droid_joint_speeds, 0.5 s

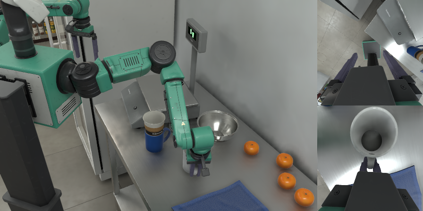R joints 106 44 116 108 92 64 8, 133 -560 39, 21 8 -97, 36 -93 0, 14. L joints 113 26 -87 110 115 -95 86, 391 2 310, 0 0 -100, 0 -100 0, 80. Torso joints 885. Camera -617 -675 878, 77 26 -58, 32 -95 0

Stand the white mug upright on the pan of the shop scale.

[0.21, -0.56, -0.38, 0.36, -0.16, 0.25, 0.25, 1.00, 0.00, 0.00, 0.00, 0.00, 0.00, 0.00, 0.00, 0.00, 0.000]
